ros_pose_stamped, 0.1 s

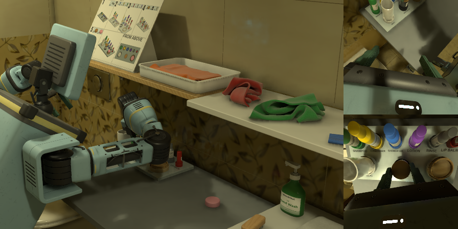R 565 -9 83, 31 7 -95, 25 -97 1, 48. L 354 256 206, 35 -51 -79, -82 -58 0, 110. Base. Camera -514 -1551 832, 60 74 -31, 78 -63 0
right_pose: {position: {x: 0.5646, y: -0.0091, z: 0.0826}, orientation: {x: -0.979, y: -0.124, z: -0.163, w: 0.017}}
right_gripper: {position: 0.0476}
left_pose: {position: {x: 0.3539, y: 0.2562, z: 0.2060}, orientation: {x: 0.840, y: -0.434, z: 0.290, w: 0.152}}
left_gripper: {position: 0.1100}
base: {forward: 0.0000, left: 0.0000, turn_left: 0.000}

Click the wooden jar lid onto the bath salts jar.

right_pose: {position: {x: 0.5649, y: -0.0088, z: 0.0809}, orientation: {x: -0.979, y: -0.126, z: -0.159, w: 0.017}}
right_gripper: {position: 0.0579}
left_pose: {position: {x: 0.3543, y: 0.2564, z: 0.2059}, orientation: {x: 0.840, y: -0.434, z: 0.289, w: 0.152}}
